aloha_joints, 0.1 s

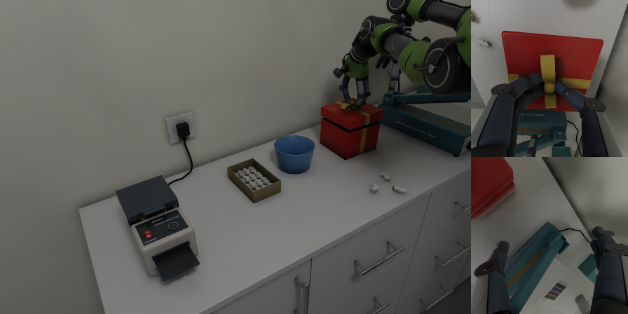R joints -1 34 65 15 -114 40, 682 -205 1044, 30 -15 -94, 77 -55 33, 126, tips 0 -75 146, 12 74 147, -12 74 147. L joints -25 30 65 -14 -59 -155, 657 -30 1008, -3 -2 -100, 100 -7 -3, 13, tips 0 15 146, 12 -17 147, -12 -13 147. Torso joints 808. Camera -40 760 1444, 76 -39 -52, -49 -87 -7
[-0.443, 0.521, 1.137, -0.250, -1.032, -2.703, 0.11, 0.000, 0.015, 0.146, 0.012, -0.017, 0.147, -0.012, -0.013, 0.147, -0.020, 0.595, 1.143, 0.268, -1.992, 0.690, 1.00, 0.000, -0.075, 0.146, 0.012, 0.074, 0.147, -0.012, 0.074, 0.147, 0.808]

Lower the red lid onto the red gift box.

[-0.440, 0.501, 1.142, -0.246, -0.986, -2.701, 0.00, 0.000, 0.009, 0.144, 0.012, -0.015, 0.146, -0.012, -0.007, 0.144, -0.020, 0.595, 1.142, 0.268, -1.992, 0.690, 1.00, 0.000, -0.075, 0.146, 0.012, 0.074, 0.147, -0.012, 0.074, 0.147, 0.808]
